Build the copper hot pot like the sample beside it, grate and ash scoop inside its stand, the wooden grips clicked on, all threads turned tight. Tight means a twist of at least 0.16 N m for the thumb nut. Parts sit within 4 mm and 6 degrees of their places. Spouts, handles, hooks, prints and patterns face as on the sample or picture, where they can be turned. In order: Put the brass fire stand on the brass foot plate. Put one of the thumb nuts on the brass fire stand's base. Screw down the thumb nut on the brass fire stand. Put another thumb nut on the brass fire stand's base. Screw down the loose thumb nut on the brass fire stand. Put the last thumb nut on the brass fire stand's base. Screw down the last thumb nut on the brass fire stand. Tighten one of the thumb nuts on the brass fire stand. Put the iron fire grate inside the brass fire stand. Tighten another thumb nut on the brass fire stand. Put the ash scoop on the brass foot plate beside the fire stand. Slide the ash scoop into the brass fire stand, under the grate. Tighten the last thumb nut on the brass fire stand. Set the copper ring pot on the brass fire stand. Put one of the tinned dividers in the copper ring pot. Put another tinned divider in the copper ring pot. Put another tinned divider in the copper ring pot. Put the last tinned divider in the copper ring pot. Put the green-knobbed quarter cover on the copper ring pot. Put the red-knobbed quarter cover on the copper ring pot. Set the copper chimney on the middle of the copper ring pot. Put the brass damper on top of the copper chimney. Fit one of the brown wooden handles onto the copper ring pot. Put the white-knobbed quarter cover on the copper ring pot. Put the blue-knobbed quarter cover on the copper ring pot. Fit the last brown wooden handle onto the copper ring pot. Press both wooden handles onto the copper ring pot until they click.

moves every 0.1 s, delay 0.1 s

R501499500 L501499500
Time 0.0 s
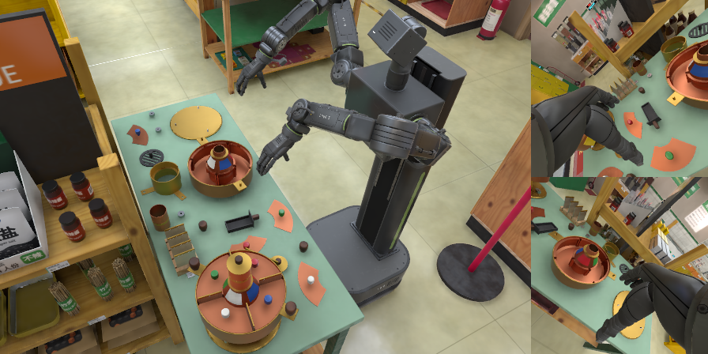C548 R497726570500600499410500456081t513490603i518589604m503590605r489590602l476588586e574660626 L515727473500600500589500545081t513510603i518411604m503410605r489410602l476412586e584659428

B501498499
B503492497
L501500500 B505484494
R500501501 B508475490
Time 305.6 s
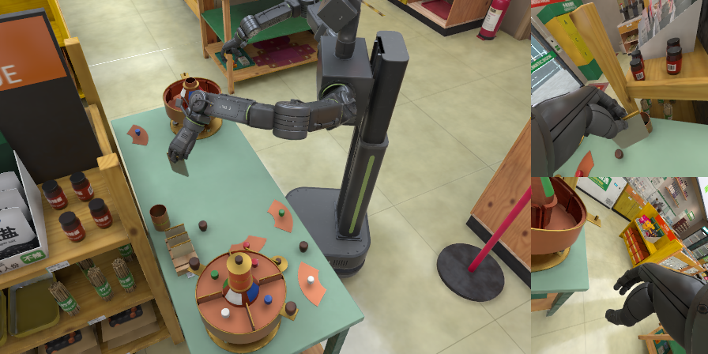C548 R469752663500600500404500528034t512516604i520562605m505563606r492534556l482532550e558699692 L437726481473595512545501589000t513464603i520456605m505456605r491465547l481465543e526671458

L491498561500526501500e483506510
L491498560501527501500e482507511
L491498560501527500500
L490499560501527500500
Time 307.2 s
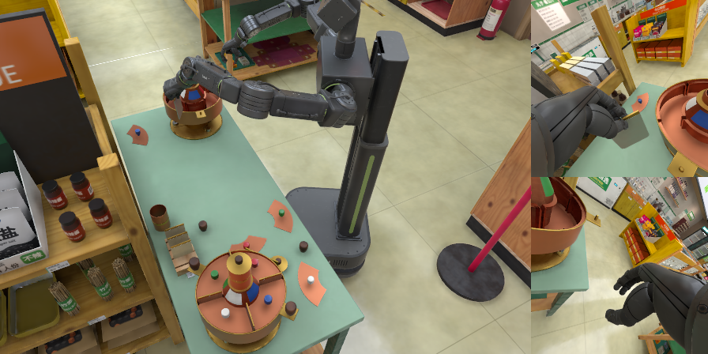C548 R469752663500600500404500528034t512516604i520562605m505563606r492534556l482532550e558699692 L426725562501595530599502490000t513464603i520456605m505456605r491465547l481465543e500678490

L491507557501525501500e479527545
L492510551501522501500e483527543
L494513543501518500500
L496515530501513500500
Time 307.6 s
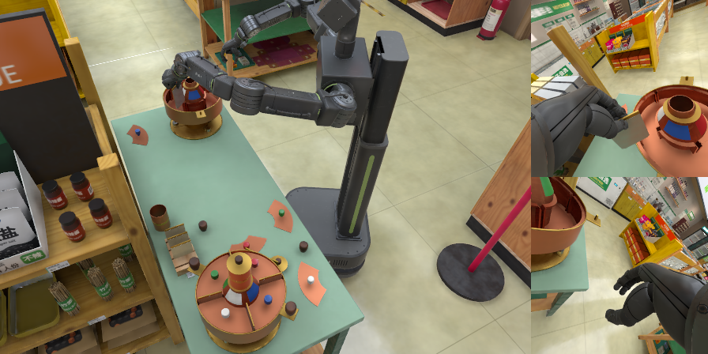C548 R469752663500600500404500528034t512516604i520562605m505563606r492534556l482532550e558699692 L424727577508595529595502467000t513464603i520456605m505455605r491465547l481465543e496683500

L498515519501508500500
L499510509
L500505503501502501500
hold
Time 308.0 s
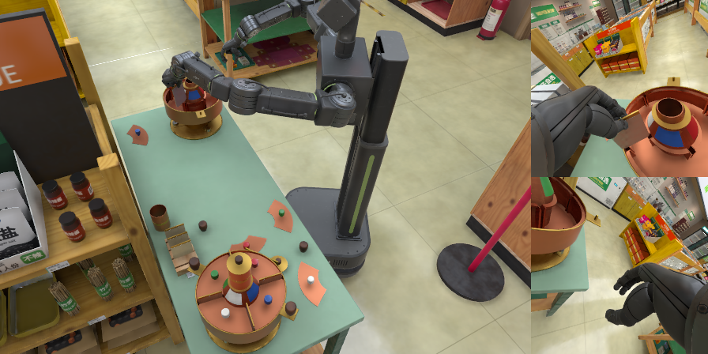C548 R469752663500600500404500528034t512516604i520562605m505563606r492534556l482532550e558699692 L423732584511595529591502459000t513464603i520456605m505455605r491465547l481465543e493689508

hold
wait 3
L502499498
L502499497
Lt508462473i493523486r500499500
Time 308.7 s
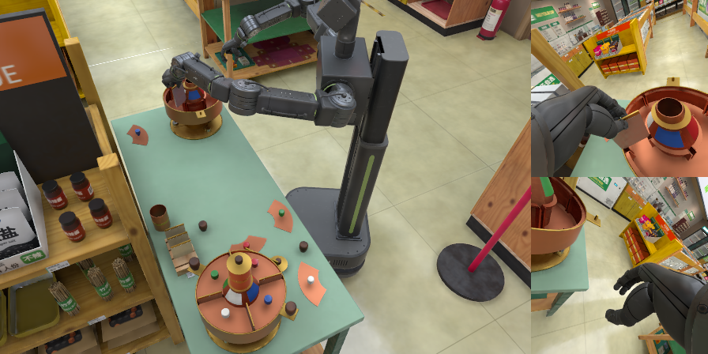C548 R469752663500600500404500528034t512516604i520562605m505563606r492534556l482532550e558699692 L423732584510595529591503458000t513464603i520456605m505455605r491465547l481465543e493690508

hold
hold
hold
L502499499501499501500
L503500500502497504500
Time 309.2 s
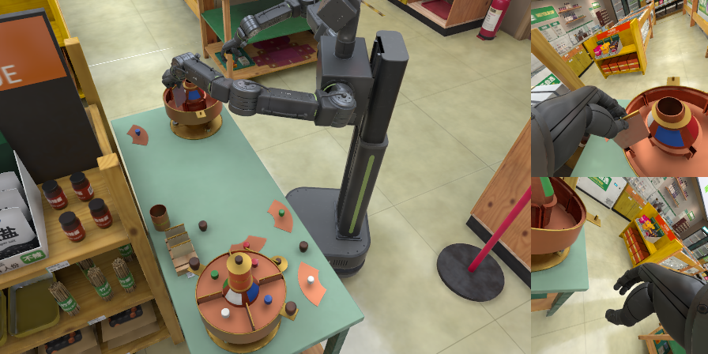C548 R469752663500600500404500528034t512516604i520562605m505563606r492534556l482532550e558699692 L423732584510595529591503458000t513465603i521456605m505456605r491464547l481465542e493690508

L504501500502496505500
L504504499502497505500
L503506499
L502507499
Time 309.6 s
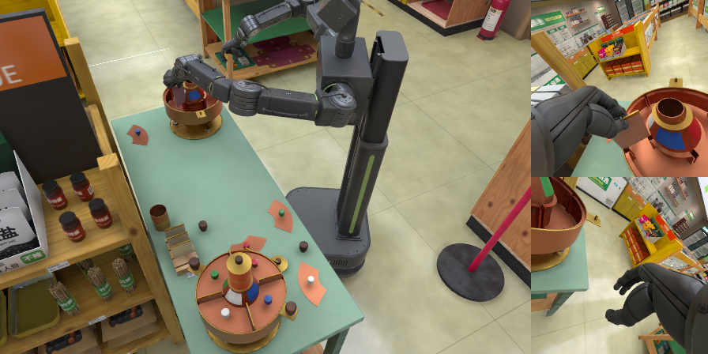C548 R469752663500600500404500528034t512516604i520562605m505563606r492534556l482532550e558699692 L423733584505595531592508461000t513465604i521456605m505456605r491464547l481465542e494689506

L502507499
L502507499
L502506499
L502506499
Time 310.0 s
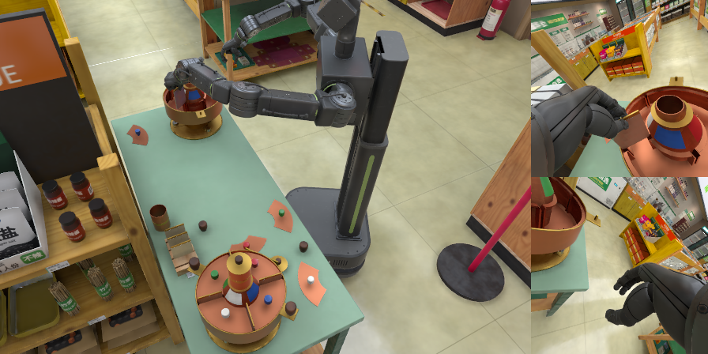C548 R469752663500600500404500528034t512516604i520562605m505563606r492534556l482532550e558699692 L423735584504595532592509461000t513465604i521456605m505456605r491464547l481465542e494690505

L501506499
L501507499
L501507499
L501506499
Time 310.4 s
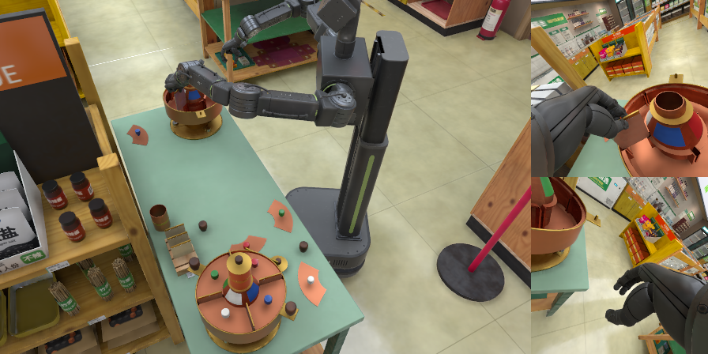C548 R469752663500600500404500528034t512516604i520562605m505563606r492534556l482532550e558699692 L423738584504595531592509461000t513465604i521456605m505456605r491464547l481465542e493691505

L502506499
L502506498
L502507498
L501507498
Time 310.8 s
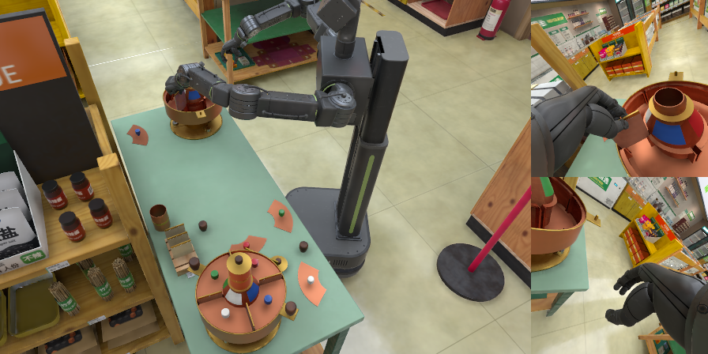C548 R469752663500600500404500528034t512516604i520562605m505563606r492534556l482532550e558699692 L423740584504595532592509461000t513465604i521456605m505456605r491464547l481465542e493692505

L501507499
L501506499
L502506499
L502506499e499502503
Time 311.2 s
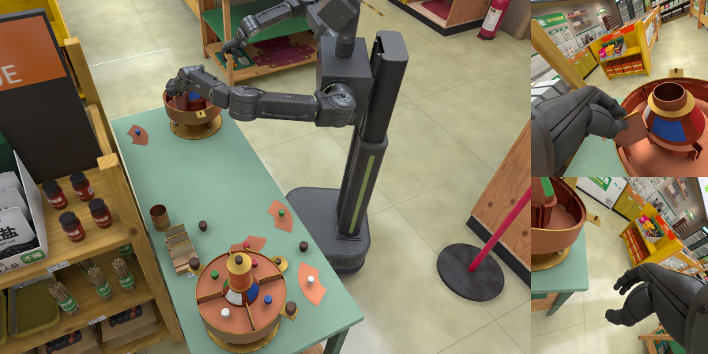C548 R469752663500600500404500528034t512516604i520562605m505563606r492534556l482532550e558699692 L423743584504595532592509461000t513465604i521456605m505456605r491464547l482465542e493694505

L502507499e499501504
L501507499
L501506499
L501506499
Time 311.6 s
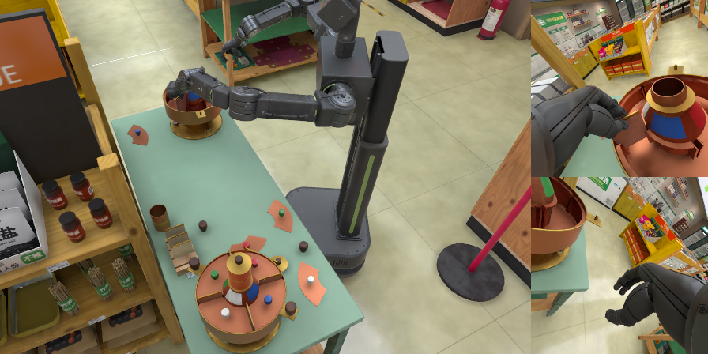C548 R469752663500600500404500528034t512516604i520562605m505563606r492534556l482532550e558699692 L423745584504595532592509461000t513465604i521456605m505456605r491464547l481465542e493694505

L502507499
L502507499
L502507499
L501506499
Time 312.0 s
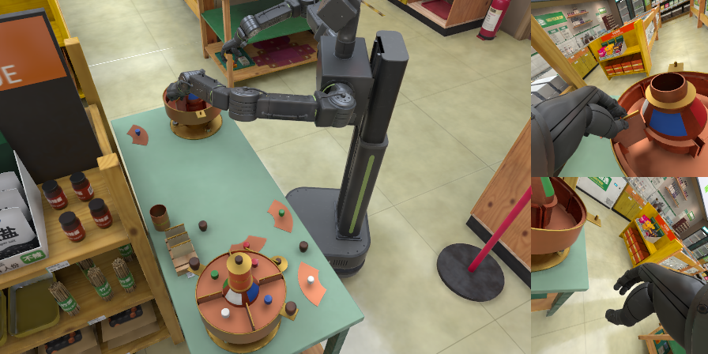C548 R469752663500600500404500528034t512516604i520562605m505563606r492534556l482532550e558699692 L423748584504595531592509461000t513465604i521456605m505456605r491464547l482465542e493695506

L501506499
L501506499
L502506499
L502506498
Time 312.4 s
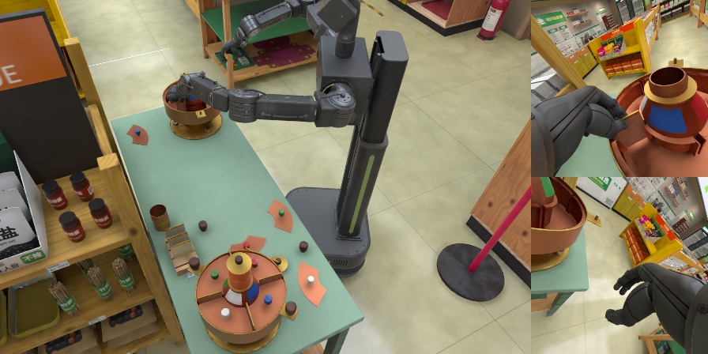C548 R469752663500600500404500528034t512516604i520562605m505563606r492534556l482532550e558699692 L423750584504595531592509461000t513465604i521456605m505456605r491464547l481465542e492696506

hold
Lt507463473i493524485
hold
hold
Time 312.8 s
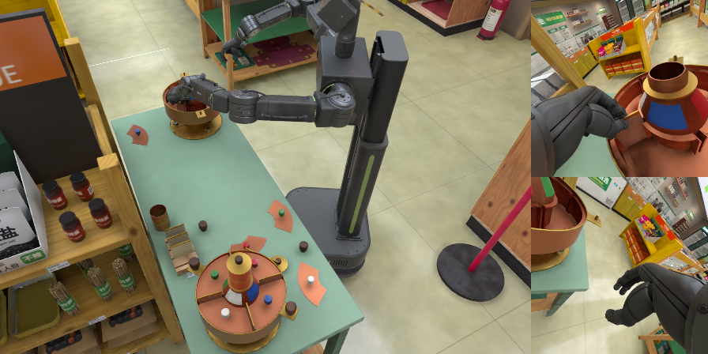C548 R469752663500600500404500528034t512516604i520562605m505563606r492534556l482532550e558699692 L423752584504595532592509461000t513465603i520456605m505456605r491464547l481465542e492697506

Lt505467479i494521488m498517489
Lt502485493i498509496m499508496
Lt500501500i500499500m499500500
Lt500501500m500499500
Lt500501500i500498500m501498500
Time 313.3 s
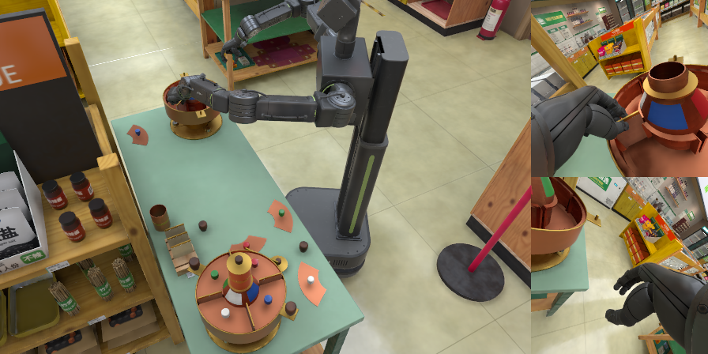C548 R469752663500600500404500528034t512516604i520562605m505563606r492534556l482532550e558699692 L423752584504595532592509461000t513467604i520455606m505455605r491464547l481465542e492697506

Lt500501500i500498500m501498500
Lt500503500i500495500m500496500
Lt500504500m500496500r500500501l500501501
Lr500502505l501502505
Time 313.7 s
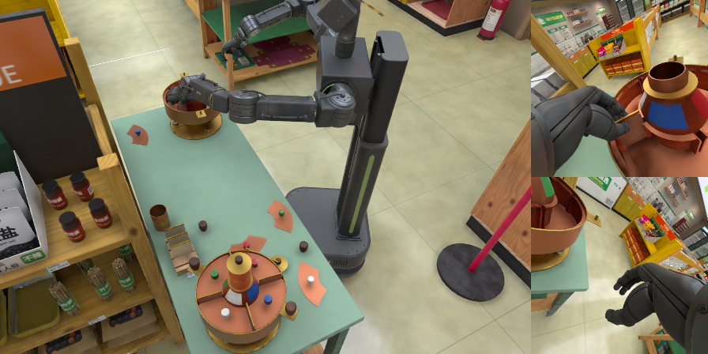C548 R469752663500600500404500528034t512516604i520562605m505563606r492534556l482532550e558699692 L423752584504595531592509461006t513469604i520451605m505451605r491464547l481465543e492697506

Lr500501504l500501503
Lr500501505l501501504
Lr500501504l500501503
Ll501501503
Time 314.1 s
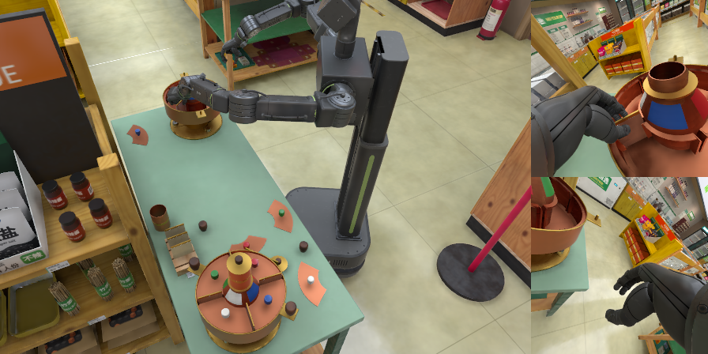C548 R469752663500600500404500528034t512516604i520562605m505563606r492534556l482532550e558699692 L423752584504595531592509461010t513472604i520449606m506449605r491465552l482467547e492697506

Lr500500502
hold
Lr500500501l500500501
hold
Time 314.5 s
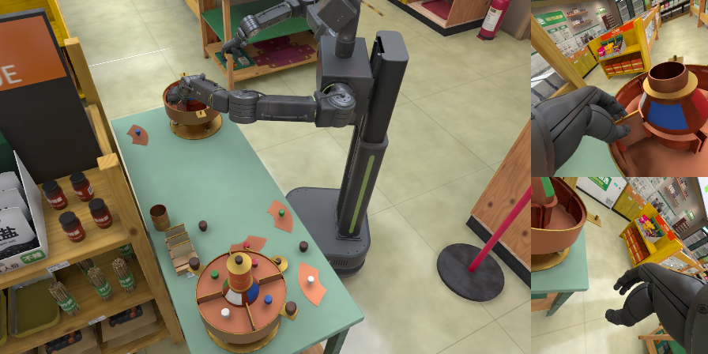C548 R469752663500600500404500528034t512516604i520562605m505563606r492534556l482532550e558699692 L423752584504595531592509461010t513472604i520449606m506449605r492466555l482467549e492697506

L501497499t500501501m500499500
L501490499
L502481496500501500500t500501500
L503470487498502500500
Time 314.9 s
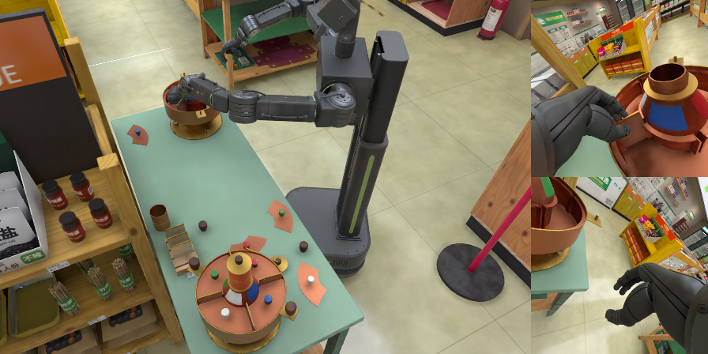C548 R469752663500600500404500528034t512516604i520562605m505563606r492534556l482532550e558699692 L423750584504595531592509461012t513473605i520449606m506448605r492466555l482467550e493696505

L504467473497504501500
L505472455494506502500e509485466
L507483440493509502500e511491457
L508493431492510502500
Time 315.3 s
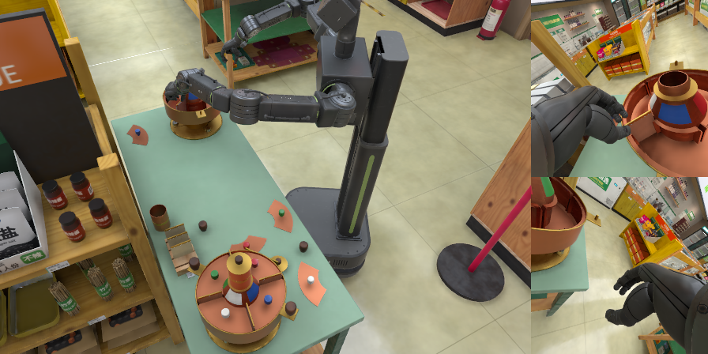C548 R469752663500600500404500528034t512516604i520562605m505563606r492534556l482532550e558699692 L424741575504596527590509457012t513473604i520449606m506448605r492466555l482467550e494693500

L508500427491511503500
L508505426491511503500
L509508427491511503500
L509510427491510504500e520511458
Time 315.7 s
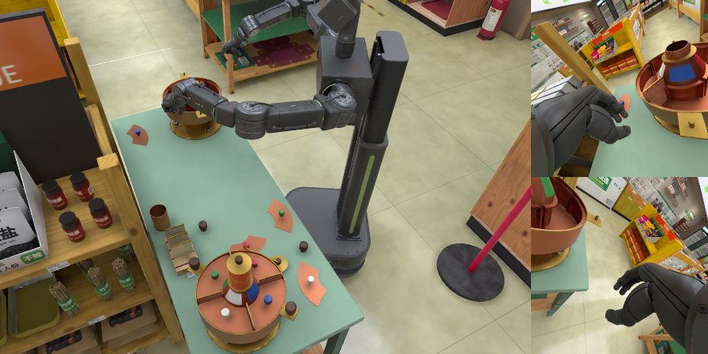C548 R469752663500600500404500528034t512516604i520562605m505563606r492534556l482532550e558699692 L426742549503599517583507445012t513473604i520449606m506448605r492466555l482467550e500693479

L509511427492510504500e523509460
L509512427492510504500
L509512427492511504500
L508513428492511505500
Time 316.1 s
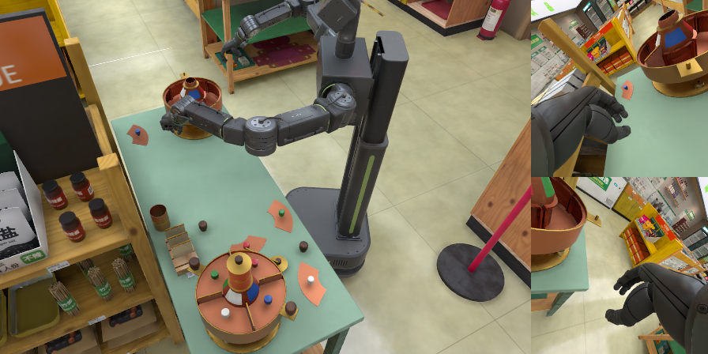C548 R469752663500600500404500528034t512516604i520562605m505563606r492534556l482532550e558699692 L428745528500600509577506436012t513473604i520449606m506448605r492466555l482467550e506695469

L508513428492510505500
L508513428492510505500e524510475
L509513428492510505500
L509513428492510506500
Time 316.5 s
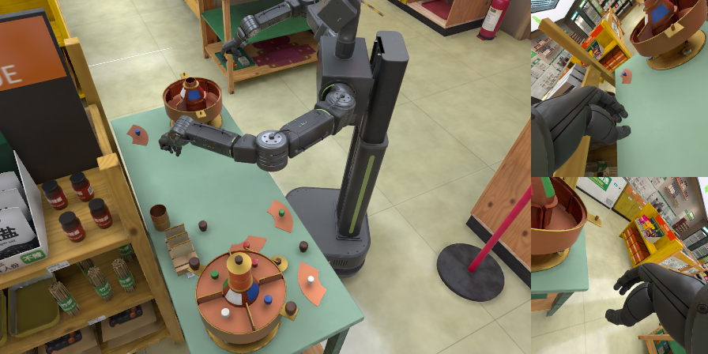C548 R469752663500600500404500528034t512516604i520562605m505563606r492534556l482532550e558699692 L429749505495600501569504428012t513473604i520449606m506448605r492466555l482467550e514700459

L509514428492510506500
L509514428493510506500
L509514429493511506500
L509514429493511507500e511510491
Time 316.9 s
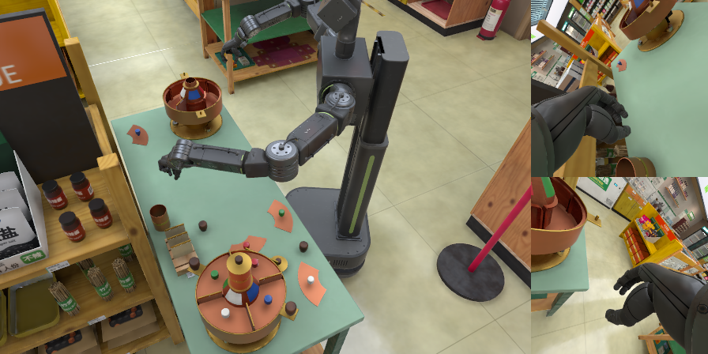C548 R469752663500600500404500528034t512516604i520562605m505563606r492534556l482532550e558699692 L431754482487599494560503420012t513473604i520449606m506448605r492466555l482467550e521704452

L508515429493510507500e508507494
L508516431493510507500
L508516436494509507500
L507515445495508506500
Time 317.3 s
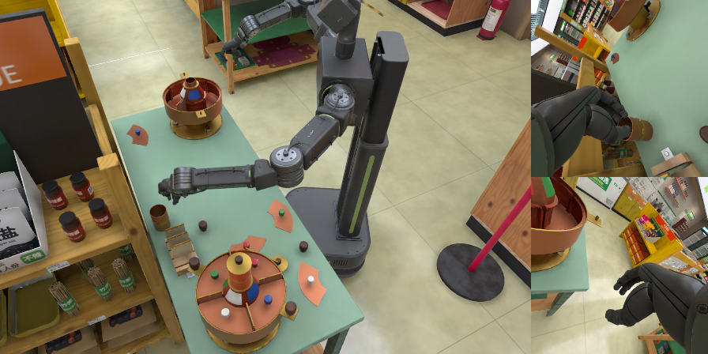C548 R469752663500600500404500528034t512516604i520562605m505563606r492534556l482532550e558699692 L433760456478597489549501413012t513473604i520449606m506448605r492466555l482467550e525708450

L506514456496506505500
L505513469497504503500
L504511480498503502500
hold
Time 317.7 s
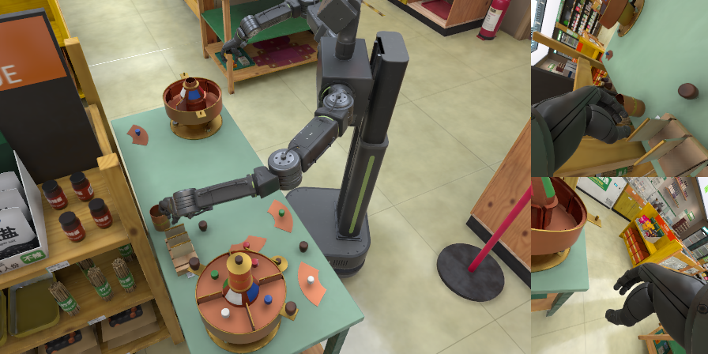C548 R469752663500600500404500528034t512516604i520562605m505563606r492534556l482532550e558699692 L434764444473595487544500410012t513473604i520449606m506448605r492466555l482467550e523711451

hold
hold
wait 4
L500499502
hold
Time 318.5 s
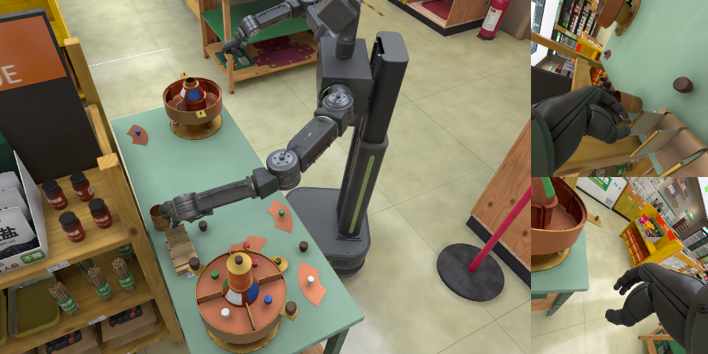C548 R469752663500600500404500528034t512516604i520562605m505563606r492534556l482532550e558699692 L435765443473595487543500410012t513473604i520449606m506448605r492466555l482467550e523712451

hold
hold
hold
Re499494500 L502502499
L503506498
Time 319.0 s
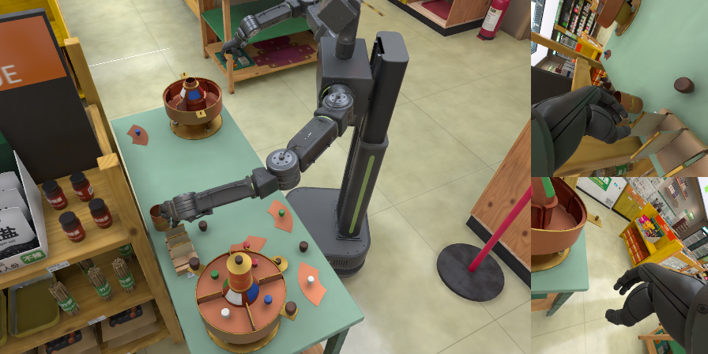C548 R469752663500600500404500528034t512516604i520562605m505563606r492534556l482532550e558699692 L434765443473595487543500410012t513473604i520449606m506448605r492466555l482467550e522712452

L504512497
L504516498499500501500
L503515499
L502511500
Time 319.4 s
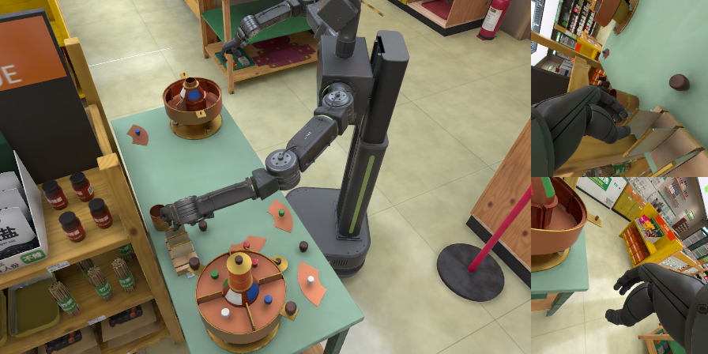C548 R469752663500600500404500528034t512516604i520562605m505563606r492534556l482532550e558698692 L435769442472595487543500410012t513473604i520449606m506448605r492466555l482467550e522712452

L501506500
hold
hold
hold
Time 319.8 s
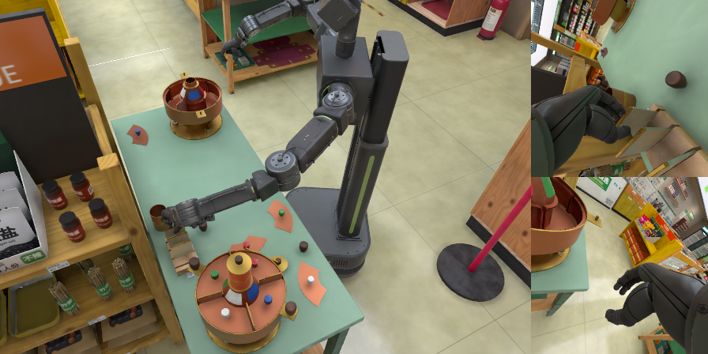C548 R469752663500600500404500528034t512516604i520562605m505563606r492534556l482532550e558698692 L435771442472595486543500410012t513473604i520449606m506448605r492466555l482467550e522714452

Lt500498500i500504500m500503500
Lt500496500i500506500m500505500
Lt500496500i499506500m500505500
Lt500496501i499506500m500505500
Lt500496500m500506499
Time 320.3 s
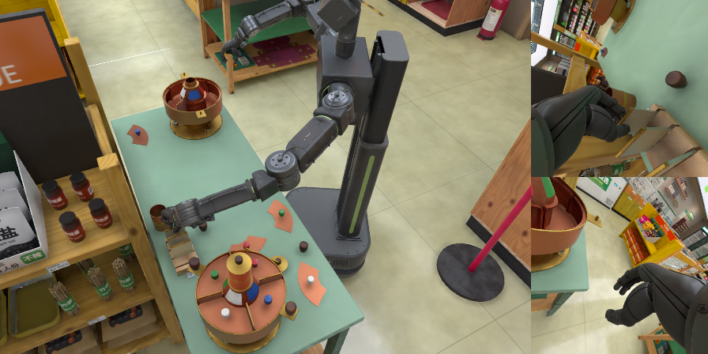C548 R469752663500600500404500528034t512516604i520562605m505563606r492534556l482532550e558698692 L435771442472595486543500410003t513470604i520454606m506453605r492466555l482467550e522714452

Lm500505500
Lt502483493i498510496m499507496r500500499l500500499
Lt505467481i495518491m498514490r500500497l501500498
Lt507458469i493523486m498519485
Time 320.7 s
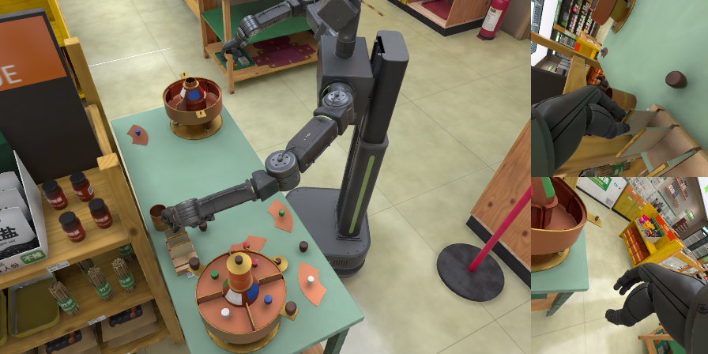C548 R469752663500600500404500528034t512516604i520562605m505563606r492534556l482532550e558698692 L435771442472595486543500410000t513468605i520457606m506457606r492466555l482467550e522714452

Lt507460470r500500498l501500498
Lt507460470i492524486m498519486r500500498l501500498
Lt507460471r500500498
Lr500500498l500500498
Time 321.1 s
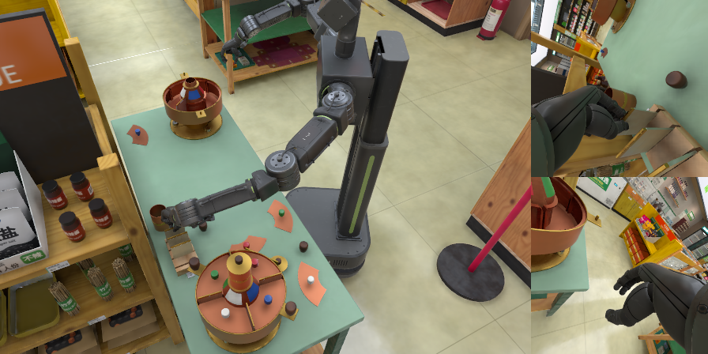C548 R469752663500600500404500528034t512516604i520562605m505563606r492534556l482532550e558698692 L435771442472595486543500410000t513466604i520457606m505457604r492466552l483467547e522714452

hold
Lm498519487r500500498l500500498
L502496500
L502489500
L502477502500500500500r500499498l500499499
L502463506
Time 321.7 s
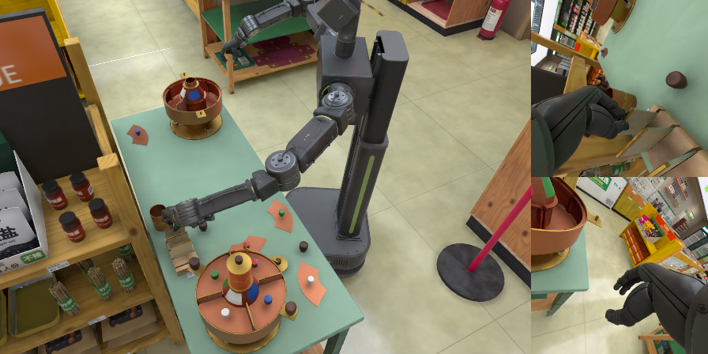C548 R469752663500600500404500528034t512516604i520562605m505563606r492534556l482532550e558698692 L435770442472595486543500410000t513466604i520457606m505457604r492466549l482467544e523713452

L503454516500502500500
L504450531500505500500
L505453546500508500500e512479491
L506459557500510500500
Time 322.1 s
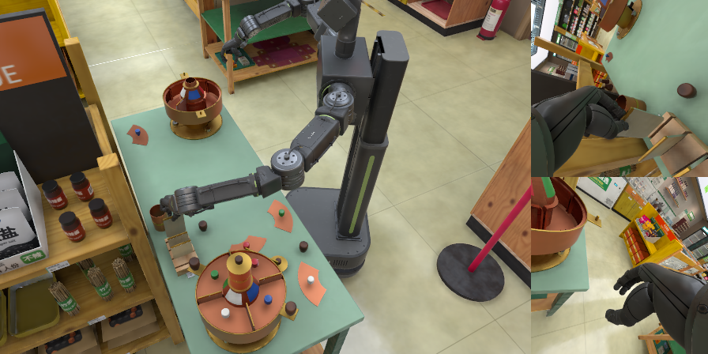C548 R469752663500600500404500528034t512516604i520562605m505563606r492534556l482532550e558698692 L435758446472595487542500409000t513466604i520457606m505457605r492465548l482466544e526708449

L507465564500511500500
L508471567500511499500
L508475569500512499500
Re500500500 L509478570500512499500e492491505
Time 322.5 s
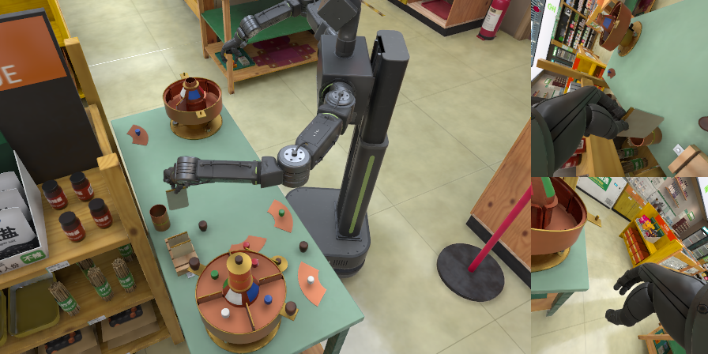C548 R469752663500600500404500528034t512516604i520562605m505563606r492534556l482532550e558697692 L437746465470595489531499405000t513466604i520457606m505457605r492465548l482466544e529703447

L508480571500512500500e490492507
L509482571500512500500e485490510
L508484571500512500500
L508485571500512500500
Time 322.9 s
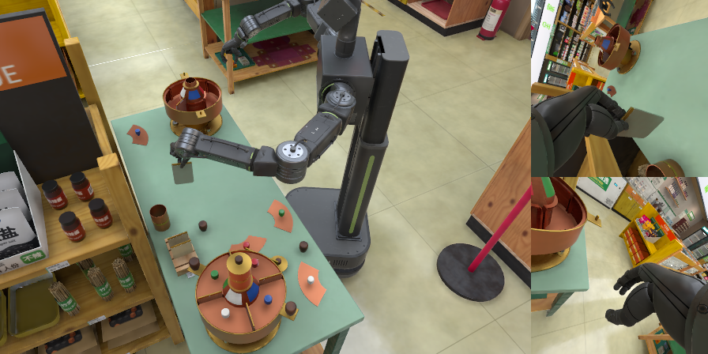C548 R469752663500600500404500528034t512516604i520562605m505563606r492534556l482532550e558698692 L440740487470595492519498402000t513466604i520457606m505457605r492465548l482466544e526700449

L508486571500512500500
L508486571500512500500
L508485571500512500500i492525485m498520486r500499499l500499499e473490524
L508485571500512500500e471489528
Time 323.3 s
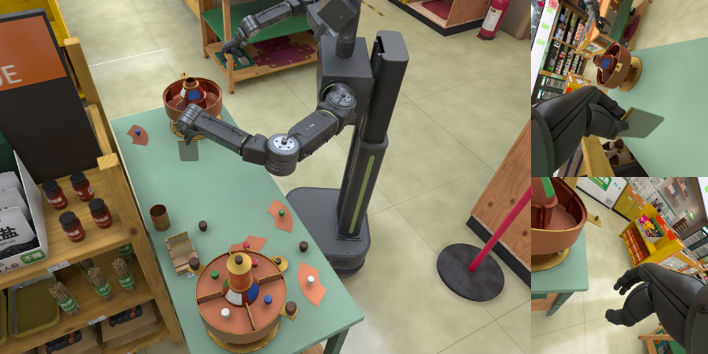C548 R469752663500600500404500528034t512516604i520562605m505563606r492534556l482532550e558698692 L442735510469595496506497400000t513466604i520457606m505457605r492465548l482466544e520698454

L508485571500512500500e471488531
L509486571500512500500e471489534
L509486570500512500500e471491537
L509486570500512500500e471490541
